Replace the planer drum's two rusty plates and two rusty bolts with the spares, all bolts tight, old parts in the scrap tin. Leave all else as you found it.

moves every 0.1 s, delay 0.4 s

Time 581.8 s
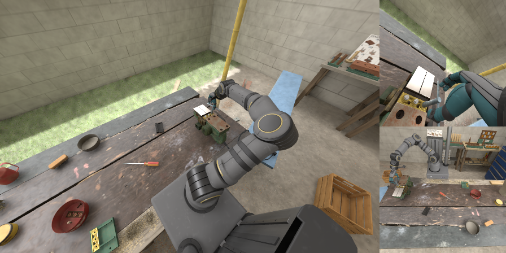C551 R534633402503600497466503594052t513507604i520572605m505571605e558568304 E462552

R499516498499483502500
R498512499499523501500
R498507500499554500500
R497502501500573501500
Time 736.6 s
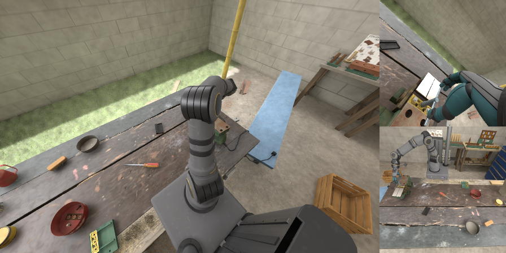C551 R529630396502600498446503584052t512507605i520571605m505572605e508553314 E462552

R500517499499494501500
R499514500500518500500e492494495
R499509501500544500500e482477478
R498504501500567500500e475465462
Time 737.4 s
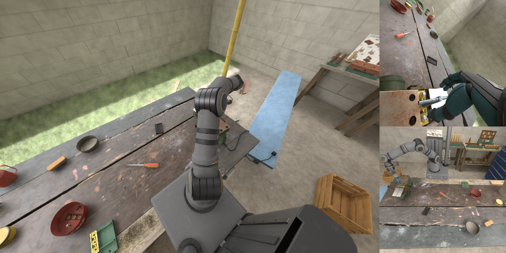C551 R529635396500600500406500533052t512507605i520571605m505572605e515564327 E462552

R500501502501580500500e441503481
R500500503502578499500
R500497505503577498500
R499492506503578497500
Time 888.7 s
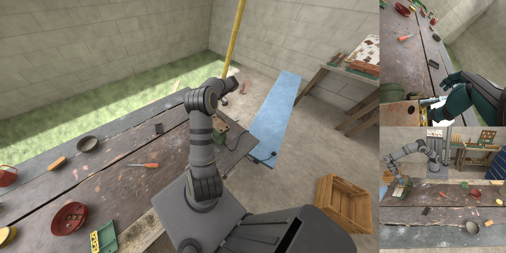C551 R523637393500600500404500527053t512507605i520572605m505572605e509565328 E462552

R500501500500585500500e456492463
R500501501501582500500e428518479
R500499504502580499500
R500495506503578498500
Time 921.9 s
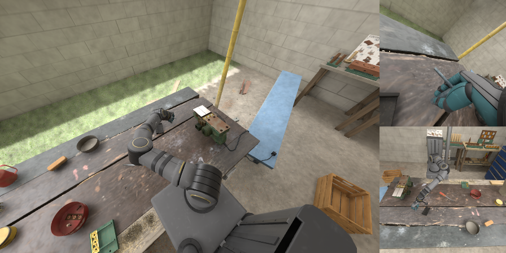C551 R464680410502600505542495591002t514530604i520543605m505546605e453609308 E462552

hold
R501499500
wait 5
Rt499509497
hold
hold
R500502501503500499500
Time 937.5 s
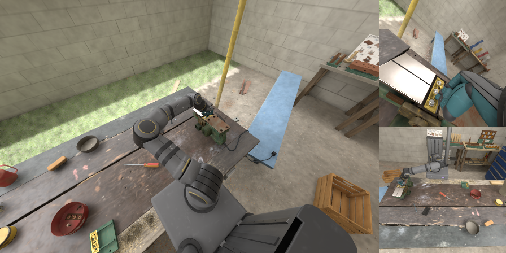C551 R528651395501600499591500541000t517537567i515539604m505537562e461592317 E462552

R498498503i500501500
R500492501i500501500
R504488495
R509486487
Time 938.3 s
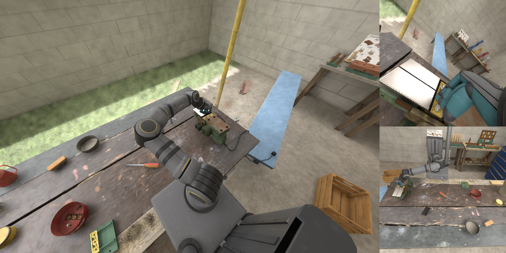C551 R526650397500600500591500541000t517536568i515537603m505537562e462593318 E462552

hold
hold
R501506499
R502512497
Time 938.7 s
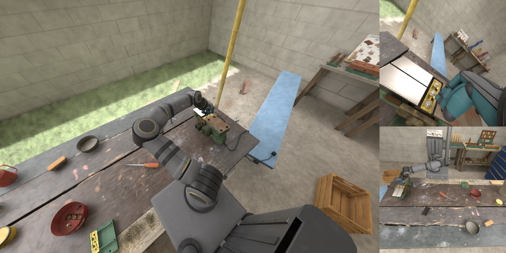C551 R528648394500600500591500541000t517536568i515537603m505537562e461590317 E462552

R503512497
hold
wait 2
R500500500
hold
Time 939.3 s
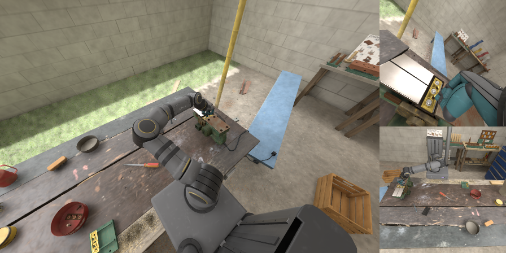C551 R528650393500600500591500541000t517536568i515537603m505537562e461590317 E462552

R500500500
hold
R500501500
hold
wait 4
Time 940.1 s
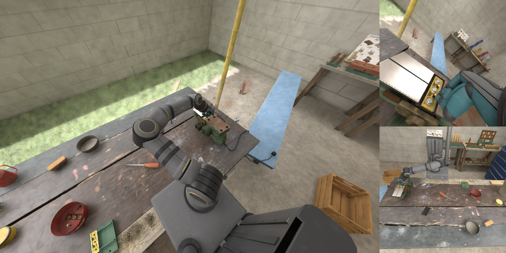C551 R529651393500600500591500541000t517536568i515537603m505537562e461590317 E462552

R500501500
R500502500
R500503500
R500503500
R500503500
R500500500i499502501
Ri499503501
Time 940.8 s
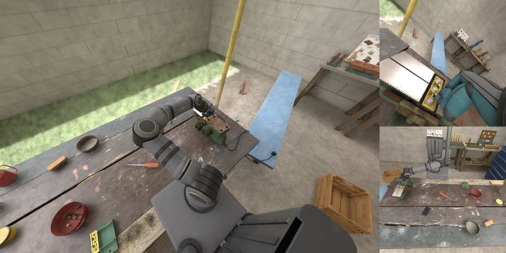C551 R529652393500600500591500541000t517536568i515537603m505537562e461590317 E462552

Ri499504501
R500500501
Ri499506502
Ri498507502
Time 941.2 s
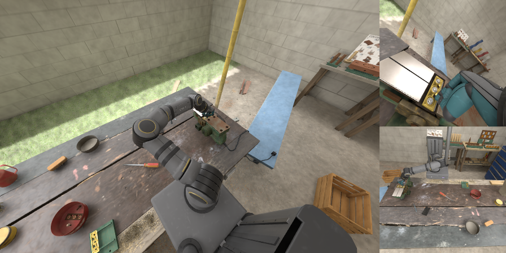C551 R529652393501600500591500541000t517536568i515537603m505537562e461591317 E462552

Ri499505502
R499500503i499505501
R497500505
R495500507
R495500508i498507502
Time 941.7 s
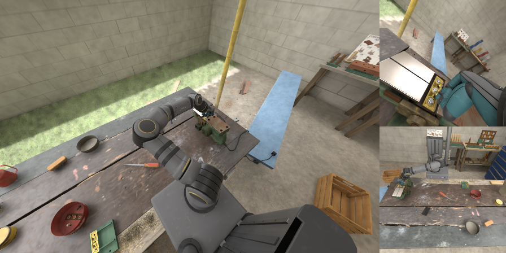C551 R529652393500600500591500541000t517537568i515539604m505537562e461590317 E462552

R494501509i499502501
R494502509
R495503510i500499500
R495504509i500498499
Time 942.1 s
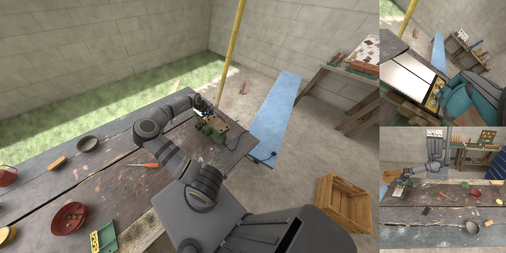C551 R528652394500600500591500541000t517537567i514543605m505537562e461591317 E462552

R497503507i500497499
hold
R499496502i501496499
R500491500i500497499
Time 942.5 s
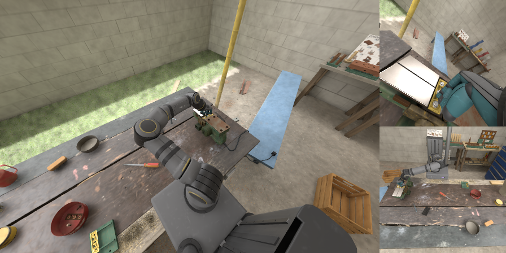C551 R526652397500600500591500541000t517537567i514544606m505537562e462592318 E462552

R505486493i500499500
R510485485
R510488485
R507492489
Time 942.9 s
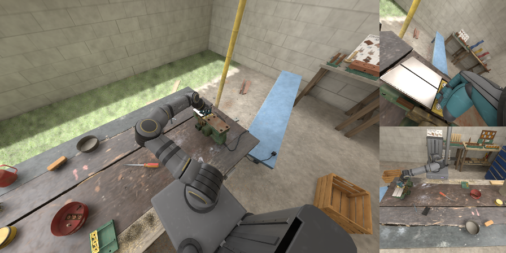C551 R525652398500600499591500541000t517537567i514540605m505537562e462593319 E462552

R503496495500500500500
hold
hold
hold
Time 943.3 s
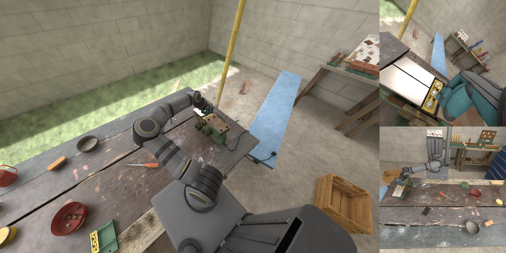C551 R527648395500600500591500541000t517537567i514540605m505537562e462590317 E462552

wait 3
R502506499
R503512498
R504512497
hold
hold
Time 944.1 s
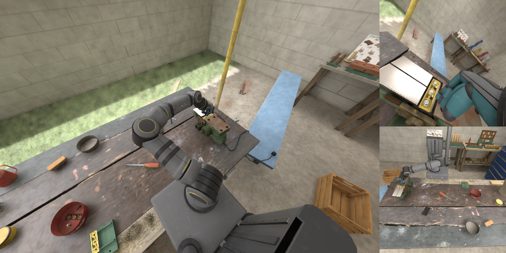C551 R528648394500600500591500541000t517537567i514540605m505537562e462589316 E462552

hold
hold
hold
R500501500
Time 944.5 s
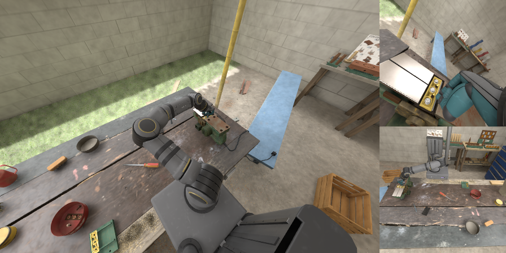C551 R529651393500600500591500541000t517537567i514540605m505537562e462589316 E462552

R500502501
hold
R500503501
R500500500i500501500
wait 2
Ri500502501
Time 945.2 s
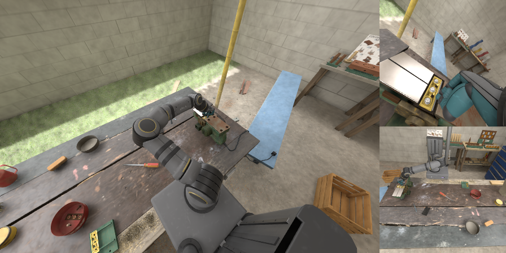C551 R529651393500600500591500541000t517537567i515540604m505537562e462589317 E462552

Ri499503501
hold
R499500502i499500500
R497499505
R494499509i500501500
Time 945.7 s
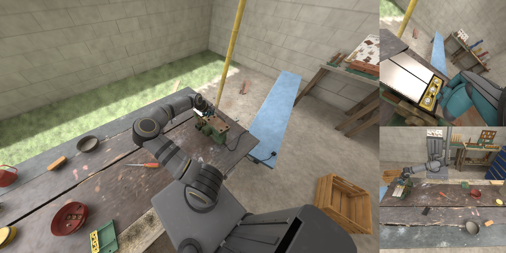C551 R529651393500600500591500541000t517537567i515540604m505537562e462589317 E462552

R493500511i500501500
R493501512i500499500
R493503511i500501501
R494504510
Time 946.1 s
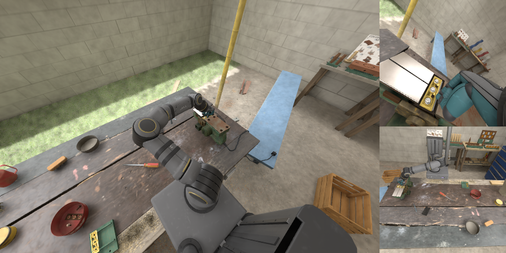C551 R528651393500600500591500541000t517537567i514540605m505537562e462589317 E462552

hold
R498499504
R499494502
R502489498
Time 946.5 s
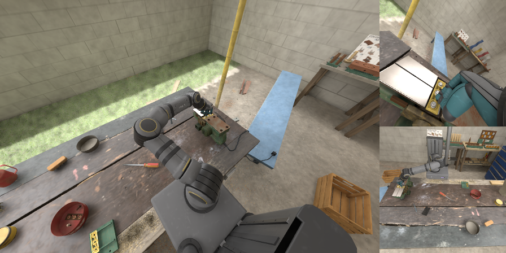C551 R526651396500600500591500541000t517537567i515539604m505537562e462591318 E462552

R507487490
R510488485
R509492487
hold
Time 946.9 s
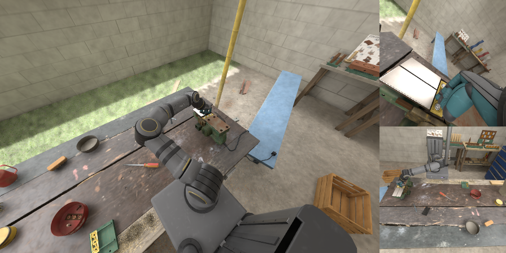C551 R525652398500600500591500541000t517537567i515539604m505537562e462592319 E462552

hold
hold
hold
hold
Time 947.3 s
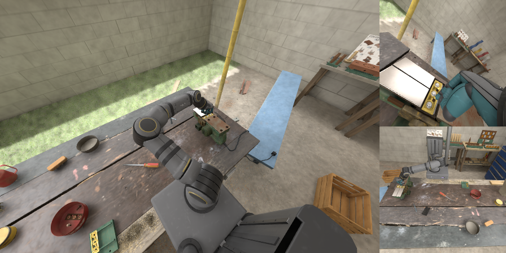C551 R527648395500600500591500541000t517537567i515539604m505537562e462589317 E462552

R500500500
hold
hold
R502506497
R503512495
R503512495
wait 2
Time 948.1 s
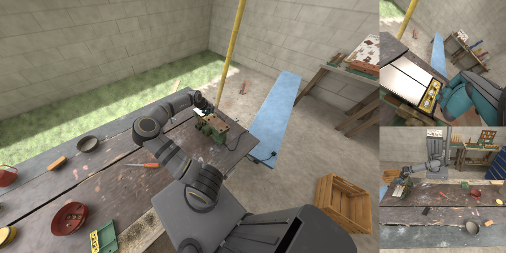C551 R528648394500600500591500541000t517537567i515539604m505537562e462588316 E462552

R500501500
hold
hold
hold
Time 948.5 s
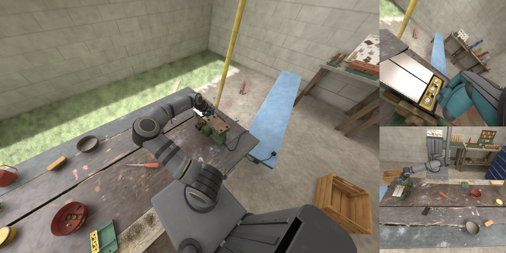C551 R529651393500600500591500541000t517537567i515539604m505537562e462588316 E462552

R500501501
R500502501
R500503500
R500503500
R500500500
hold
Ri499502501
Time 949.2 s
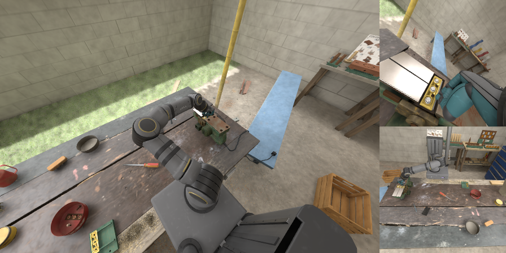C551 R529651393500600500591500541000t517537567i515538604m505537562e462589316 E462552

hold
Ri499503501
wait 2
R500500503
R498500506i499502501
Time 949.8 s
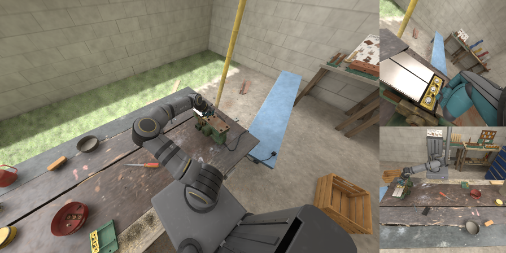C551 R529651393500600500591500541000t517537567i515539604m505537562e462588316 E462552

R496500509500500501500
R494501511
R493502511i500499500
R492503511
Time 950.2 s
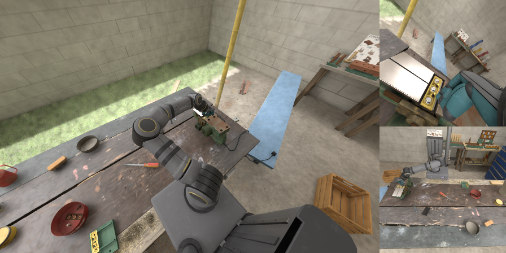C551 R529651393500600500591500541000t517537567i514540605m505537562e462588316 E462552

R494503509
hold
R499498503
R500492501
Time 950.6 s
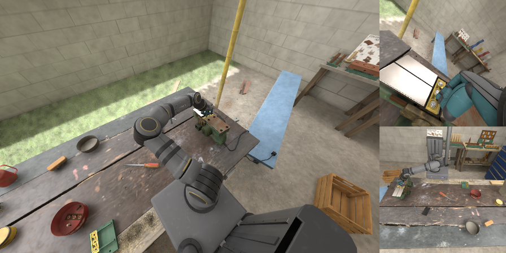C551 R527652396499600500591501541000t517537567i514540605m505537562e462589318 E462552

R503488496
R508486488
R510489485
R508493488
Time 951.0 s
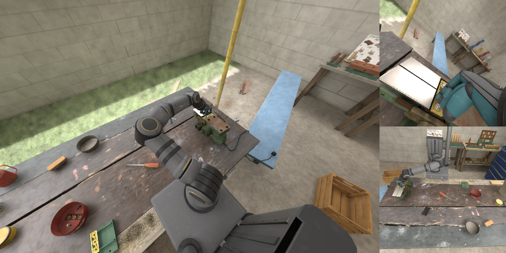C551 R526652398499600500591501541000t517537567i514540605m505537562e463591319 E462552

hold
hold
hold
R501499500
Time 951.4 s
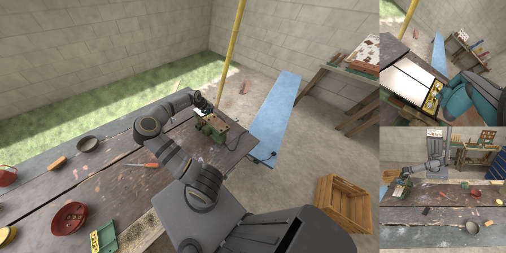C551 R527648395499600500591501541000t517537567i514540605m505537562e463588317 E462552

hold
hold
R501498500
hold
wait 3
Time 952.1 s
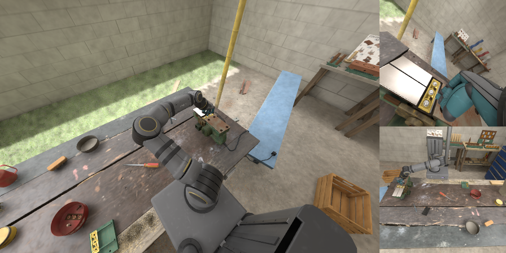C551 R528648394499600500591501541000t517537567i514540605m505537562e463587316 E462552

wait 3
R500500501
R500501501
R501507499
R501513498
R502513497
R501510498
hold
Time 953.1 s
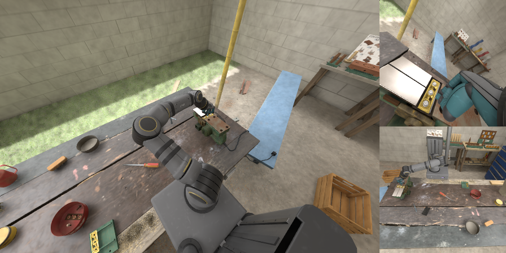C551 R528647394499600500591501541000t517537567i514540605m505537562e463587316 E462552

hold
hold
hold
hold
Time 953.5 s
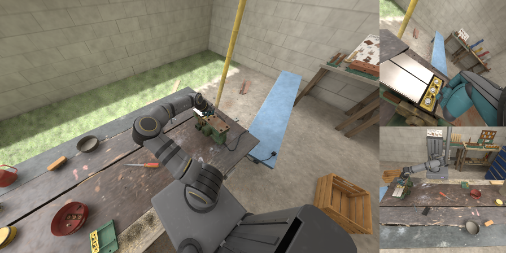C551 R529651393499600500591501541000t517537567i514540605m505537562e463587317 E462552

hold
R500501501i500501500
R500502501
R500503501
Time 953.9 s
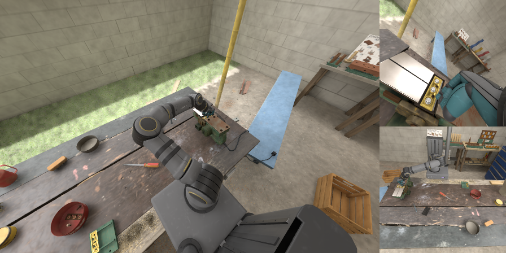C551 R529651393499600500591501541000t517537567i514540604m505537562e463587317 E462552

R500503500i500500501
R500500501
R500499500
Ri500502501
Ri500502501
Ri500501500
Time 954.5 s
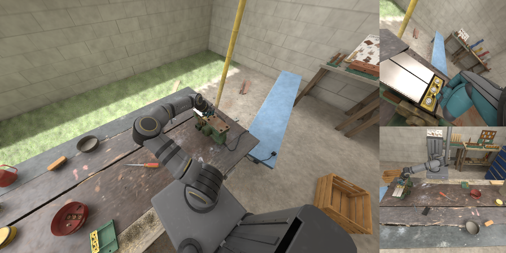C551 R529651393499600500591500541000t517537567i515539604m505537562e463588317 E462552

hold
hold
R498500503
R496500506500500499500i499501501
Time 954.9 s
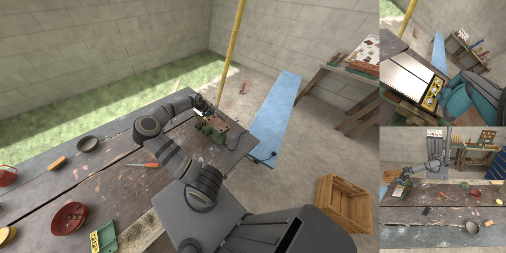C551 R529651393499600500591501541000t517537567i515540605m505537562e463587317 E462552

R493500509
R493500510
R493501511i500502501
R493503511
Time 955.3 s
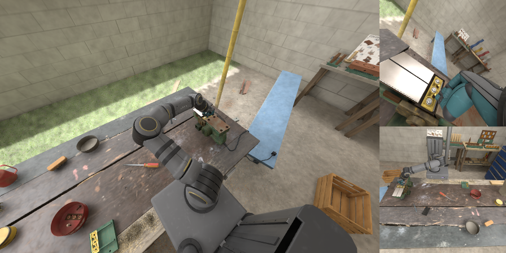C551 R529651393499600500591501541000t517537568i515538604m505537562e463587317 E462552

R494503509
R496503506
R498498503
R500493501
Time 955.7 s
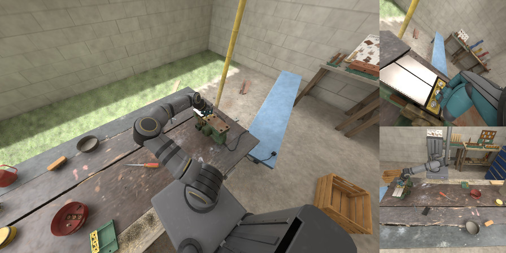C551 R527651396500600500591500541000t517537567i515539604m505537562e462589317 E462552

R504489495
R509487487
R510490485
R508493488
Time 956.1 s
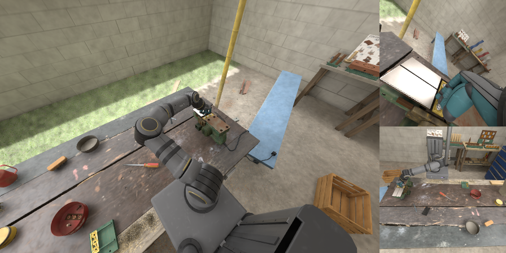C551 R525652398500600500591500541000t517537567i515540605m505537562e463590318 E462552

hold
hold
hold
hold
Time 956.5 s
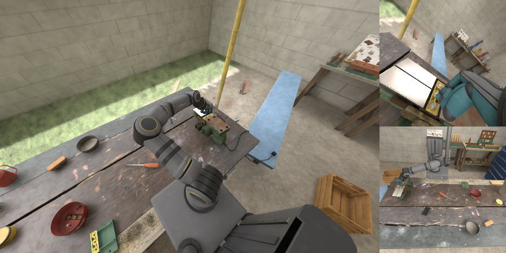C551 R527649395500600500591500541000t517537567i515540605m505537562e463588317 E462552

hold
hold
R500500501
hold
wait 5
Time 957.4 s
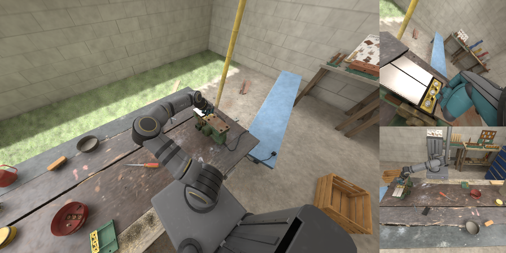C551 R528648394500600500591500541000t517537567i515540605m505537562e463587316 E462552

R501506498
R502511496
R503511496
hold
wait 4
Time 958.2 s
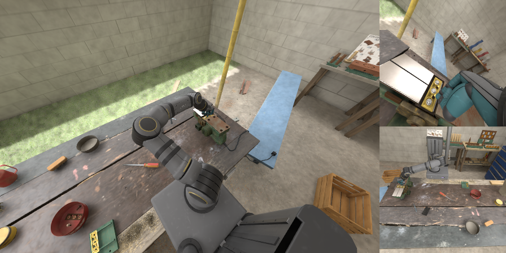C551 R528650393500600500591500541000t517537567i515540605m505537562e462587316 E462552

R500501500
R500502500
R500503500
R500503501
R500503501
R500500501
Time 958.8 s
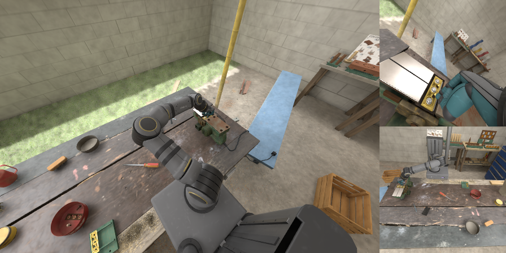C551 R529651393500600500591500541000t517537567i515540605m505537562e462587316 E462552

hold
Ri499501500
hold
hold
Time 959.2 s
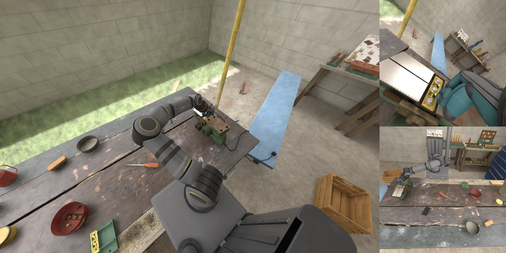C551 R529651393500600500591500541000t517537567i515540604m505537562e462587317 E462552

hold
R498499502i500501501
R497499505
R495499507
R495500508i500501500
R495501509
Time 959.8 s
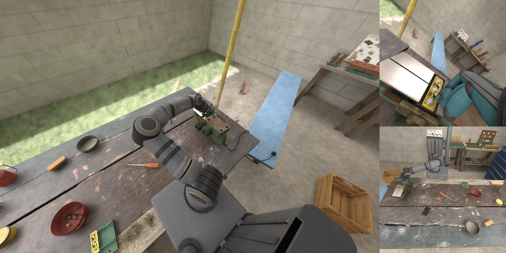C551 R529651393500600500591500541000t517537567i515538604m505537562e463587316 E462552

R495502509
R495503509
R495503508
R496502506
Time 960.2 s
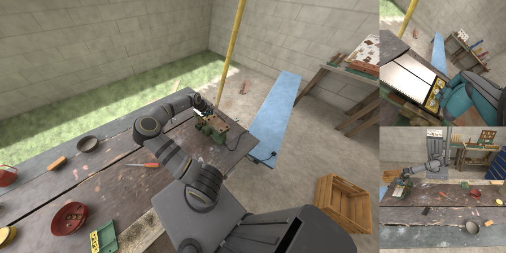C551 R527651395500600500591500541000t517537567i515539604m505537562e463588317 E462552

hold
R499496502
R501490499
R506486492
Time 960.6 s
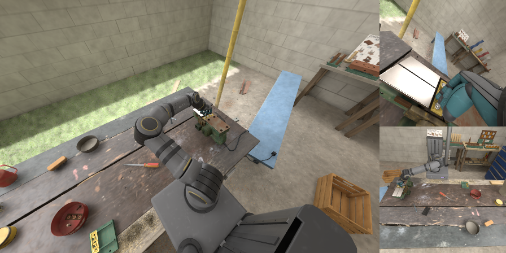C551 R526652397500600500591500541000t517537567i515540604m505537562e463589318 E462552

R510484485
R510488485
hold
hold
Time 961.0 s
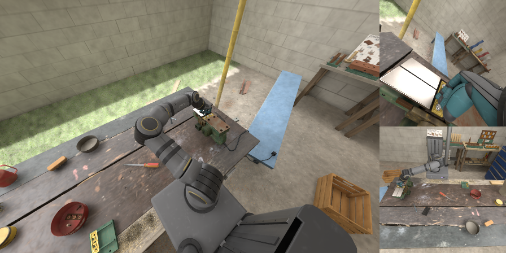C551 R525651398500600500591500541000t517537567i515540604m505537562e463589318 E462552

hold
hold
hold
hold
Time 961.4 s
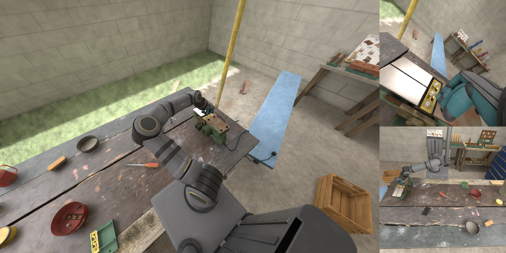C551 R528647394500600500591500541000t517537567i515540604m505537562e463586316 E462552

hold
R502507499
R503513498
R503513497
hold
R501504499
hold
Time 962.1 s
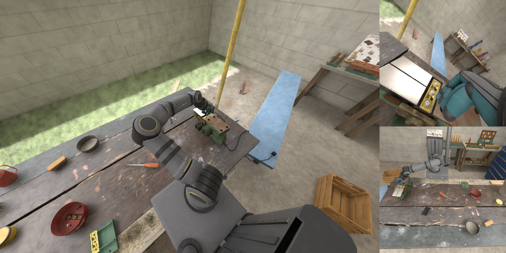C551 R528648393500600500591500541000t517537567i515540604m505537562e463586316 E462552

hold
hold
hold
hold
